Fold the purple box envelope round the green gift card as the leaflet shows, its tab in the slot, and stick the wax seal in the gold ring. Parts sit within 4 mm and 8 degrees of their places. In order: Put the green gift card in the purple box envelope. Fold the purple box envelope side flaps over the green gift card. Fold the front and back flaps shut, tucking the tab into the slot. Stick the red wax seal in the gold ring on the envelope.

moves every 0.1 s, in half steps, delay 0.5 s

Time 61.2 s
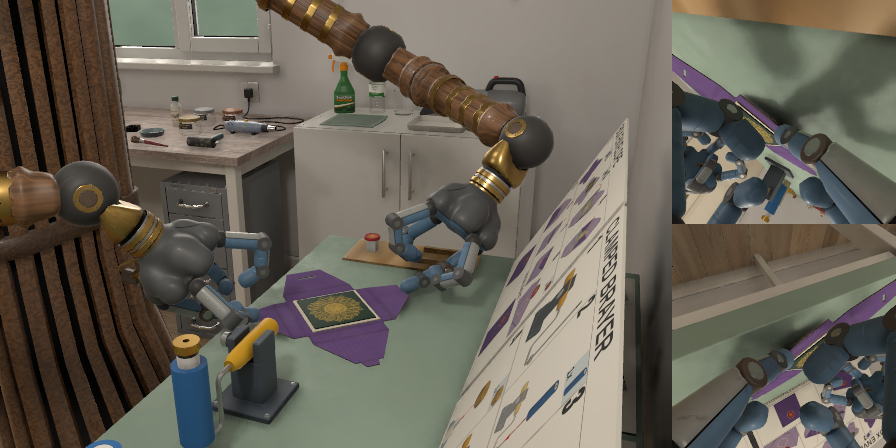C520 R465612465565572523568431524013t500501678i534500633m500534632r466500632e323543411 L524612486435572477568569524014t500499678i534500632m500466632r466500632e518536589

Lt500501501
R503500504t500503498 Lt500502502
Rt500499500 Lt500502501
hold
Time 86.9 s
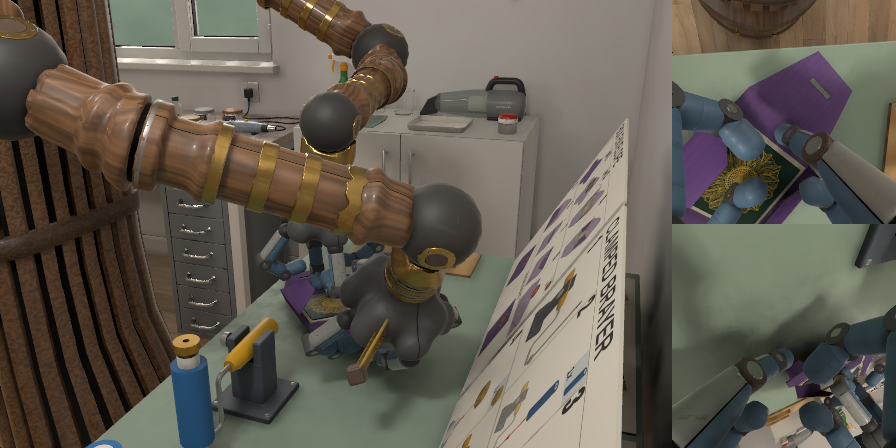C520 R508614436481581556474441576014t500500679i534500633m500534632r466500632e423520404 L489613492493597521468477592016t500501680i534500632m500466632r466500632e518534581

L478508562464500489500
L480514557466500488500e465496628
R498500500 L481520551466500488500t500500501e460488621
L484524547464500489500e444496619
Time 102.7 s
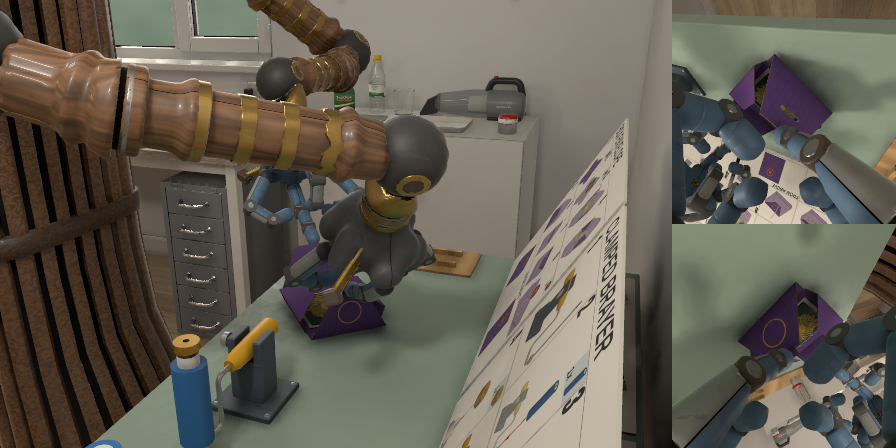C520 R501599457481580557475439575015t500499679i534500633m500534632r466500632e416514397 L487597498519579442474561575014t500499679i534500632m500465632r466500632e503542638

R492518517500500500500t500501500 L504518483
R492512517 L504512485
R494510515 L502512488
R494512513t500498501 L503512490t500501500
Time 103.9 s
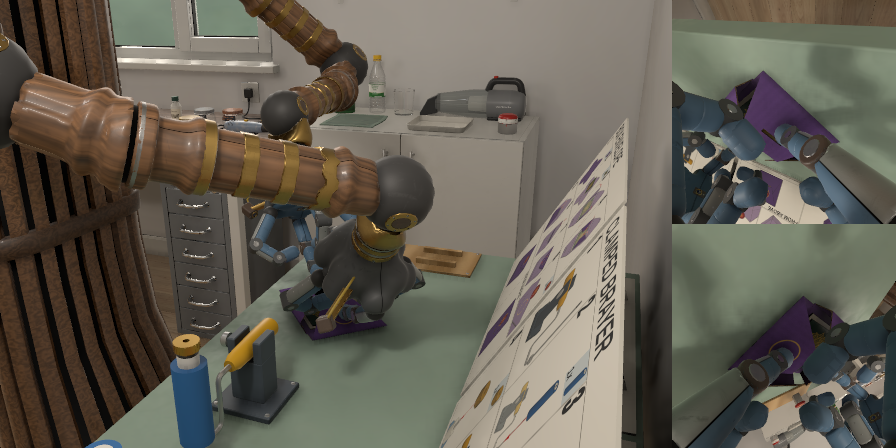C520 R499611463480579558475439575015t500500679i534500633m500534632r466500632e416522401 L489611493519579442475561575015t500500679i534500632m500466632r466500632e501547634

R510492466498500500500 L487492538e500480528
R513508460 L484508547502500500500
R514522458498500498500e518502512 L482522549502500502500
R512530458e522504515 L484530547502500502500
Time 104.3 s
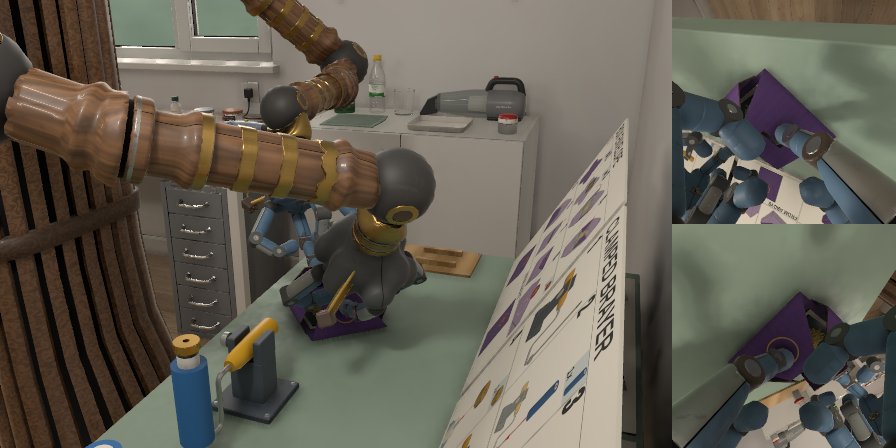C520 R500607460481579558475439575014t500500678i534500633m500534632r466500632e416519399 L488607495519579442475561575016t500501679i534500632m500466632r466500632e501546637

R510534466496500499500 L487536534504500501500
R505534479492500497500 L491536521506500501500
R498524498 L497522506506500501500
R492510515 L499510496
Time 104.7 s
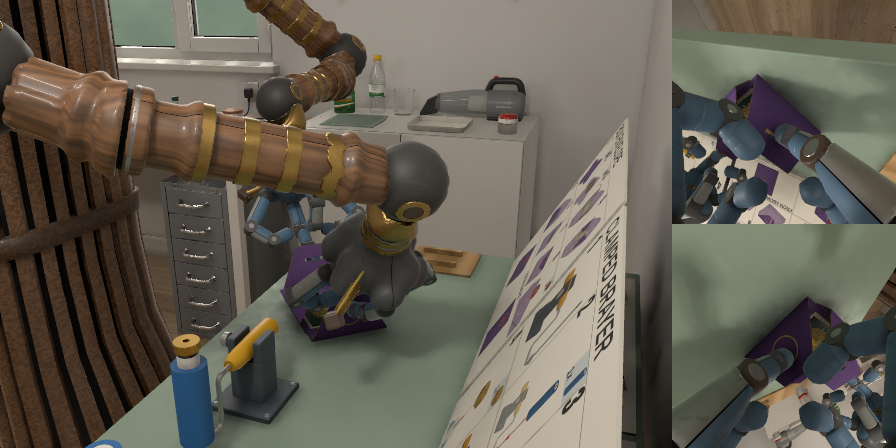C520 R503607452481579557475439575014t500500679i534500633m500534632r466500632e418518400 L485607503519579442475561575016t500500679i534500632m500466632r466500632e499542645

R489502526 L502502484
R488502530 L507500475
R490502528500500500500 L508502473498500500500
R491504523502500502500 L507502477496500499500
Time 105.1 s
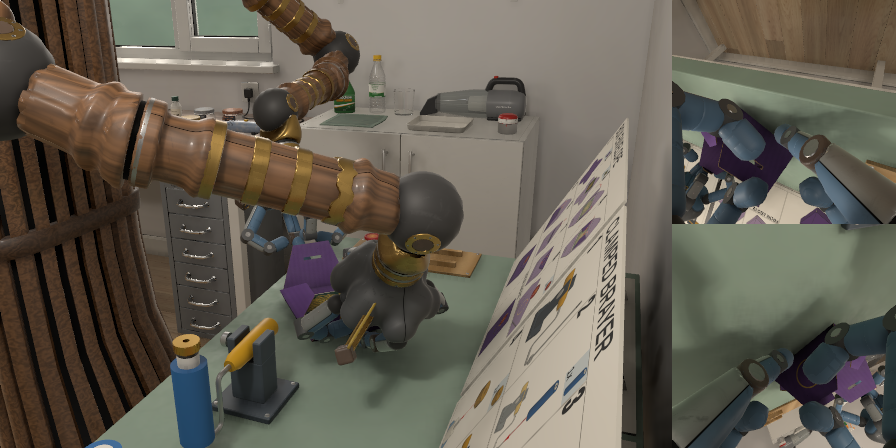C520 R505614445482582555474442577015t500500679i534500633m500534632r466500632e420520402 L483614510519581445474558577015t500500679i534500632m500466632r466500632e497542648

R494502515 L504500487
hold
L498500500
Rm501499501 Lt500502501
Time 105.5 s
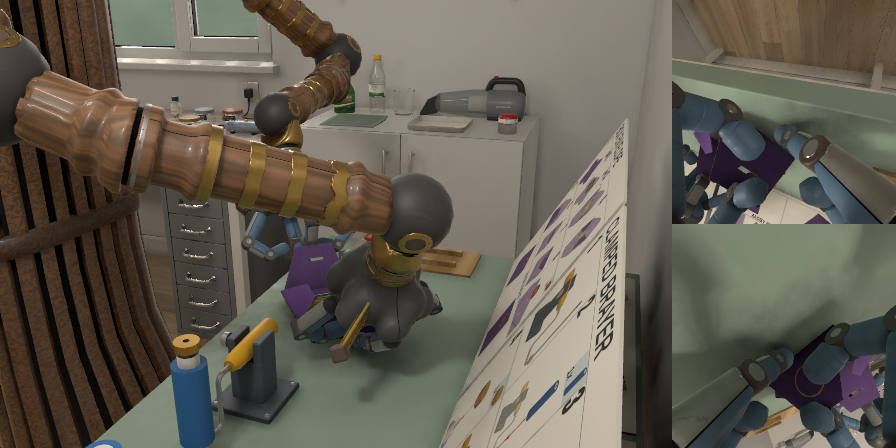C520 R503615451482582555474442578016t500500679i534500633m500535632r466500632e418521402 L484615506518582446474557578015t500500679i534500632m500466632r466500632e498544643

Rt500498501
Lt500503501
L498500500
Rt500498501 L498500498
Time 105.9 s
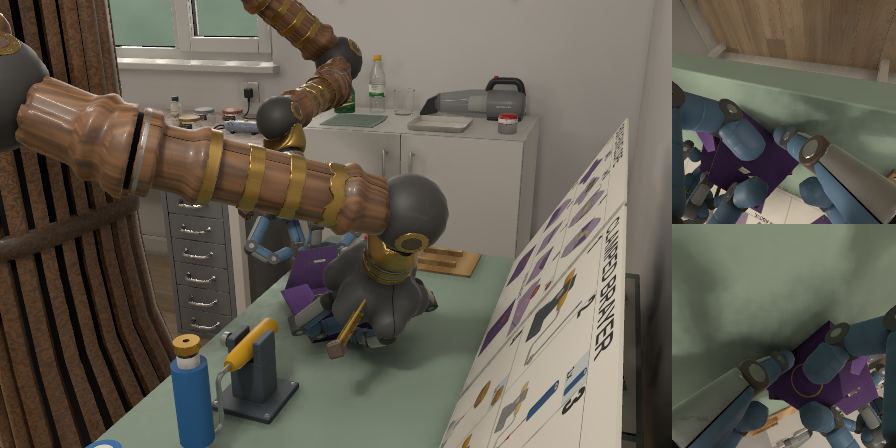C520 R502615453481581555475441577014t500501678i534500633m500534632r466500632e418522402 L485615504519581444474559577014t500499678i534500632m500466632r466500632e498545643

Rt500497501m500500499
hold
Rm499501499
hold
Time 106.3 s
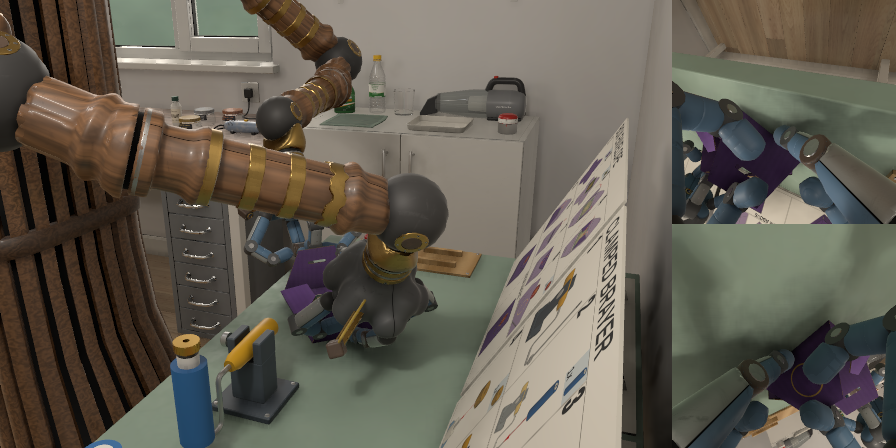C520 R502615453481581556475441577013t500501678i534500633m501534633r466500632e418522402 L485615503519581444474559577014t500499678i534500632m500466632r466500632e498545643

R496500503502500500500 L501500494
R496500503506500501500t500498501 L507502479
R497502505506500501500e509502507 L510502470t500502502
R497502506506500501500e509502507 L507500475
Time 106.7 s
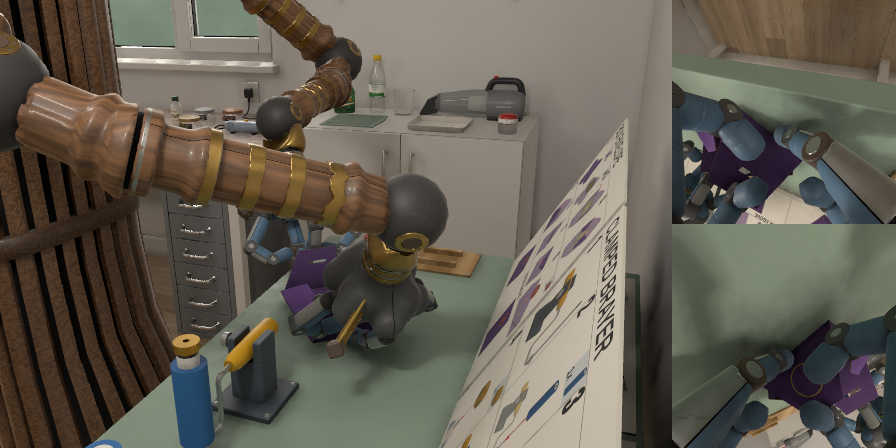C520 R502615453481581555475441577014t500500678i534500633m500534632r466500632e418522402 L485615503519581444474559577015t500500678i534500632m500466632r466500632e498545642

R497500506508500503500t500499501 L504500483t500504502
R497500506513500504500 L501502492t500504502
R497502505515500504500t500499501 L501502494
R497502505515500504500t500499501 L501502494t500504502
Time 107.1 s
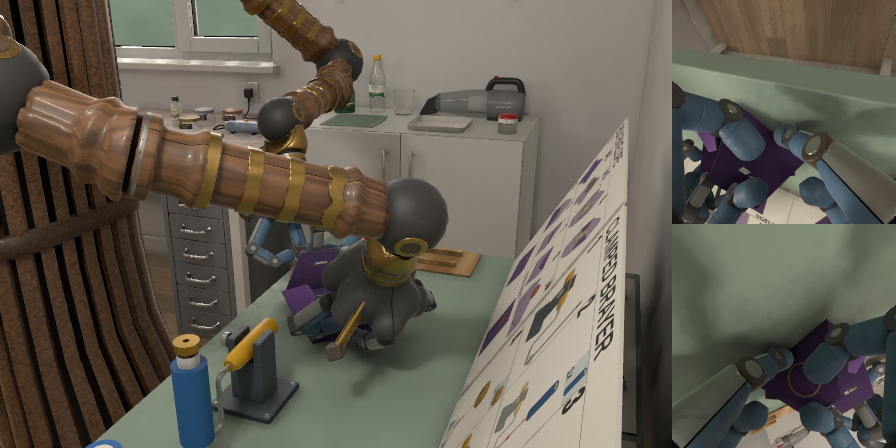C520 R502615454481579558475439575015t500500678i534500633m500535632r466500632e418523403 L487616500519581444474559577014t500499678i534500632m500466632r466500632e499546639

R497502505511500505500 L501500494t500504502
R497502506 L501498494t500504502
L501496494
R497502506502498500500 L501496494
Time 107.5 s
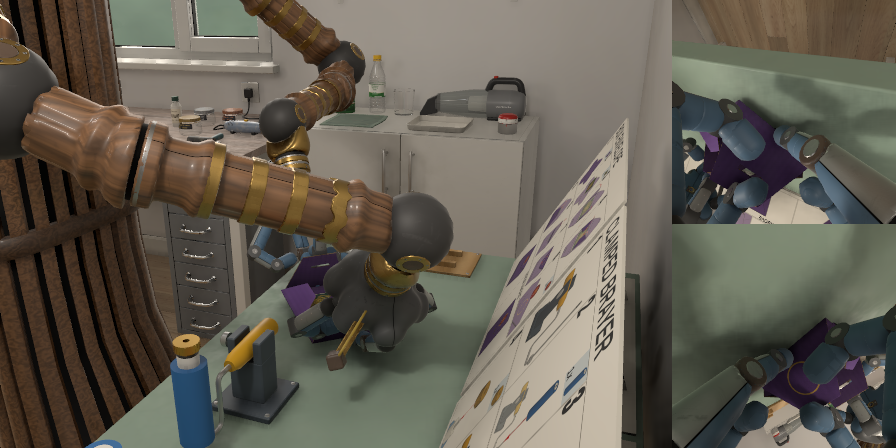C520 R502615454479573564477432570016t500499679i534500633m500535632r466500632e419525405 L487615498519581444474559577014t500499678i534500632m500466632r466500632e500547637

Lt500501500
L501496494
Rt500499500 L501496494t500499499
L501496494
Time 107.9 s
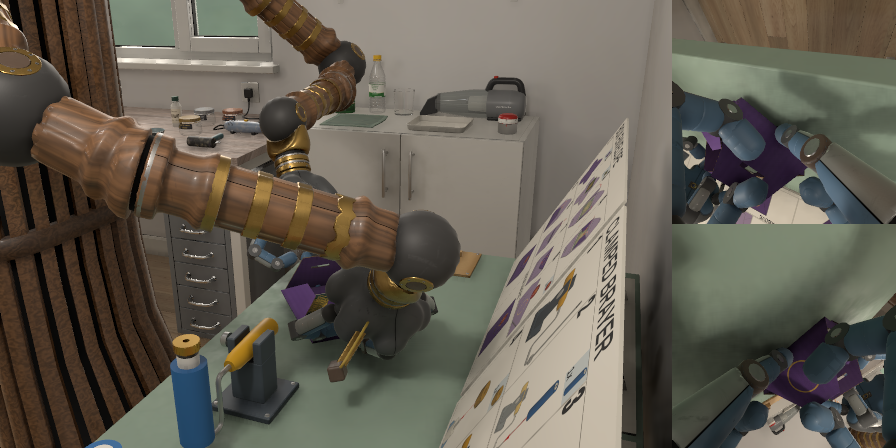C520 R502615454478570568478429567016t500499679i534500633m500535632r466500632e421527406 L487615497519581444474559577017t500502680i534500632m500466632r466500632e500547636

Rt500500499 L501494494
hold
L499494494t500492496
Rt500501500 L501494494t500491496
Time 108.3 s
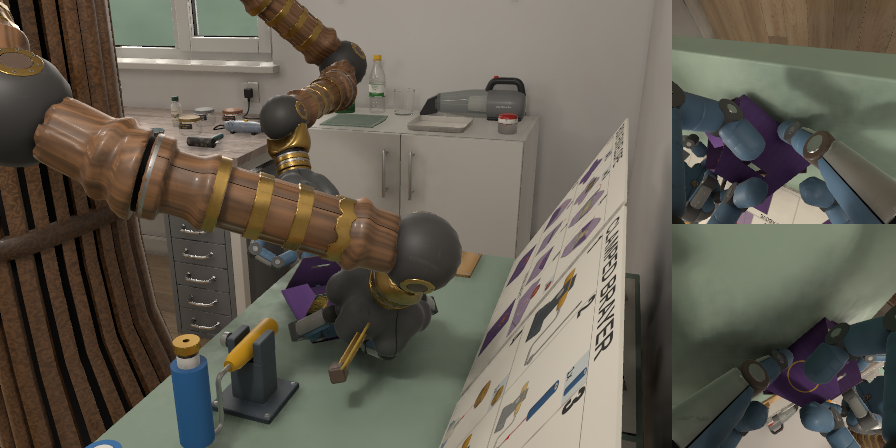C520 R502615454477570568478428566016t500499679i534500633m500535632r466500632e421527407 L488614497519581445474558577021t500506681i534500632m500466632r466500632e500547636

L501494494t500490495
Lt500493496
Lt500494497
Rt500501500
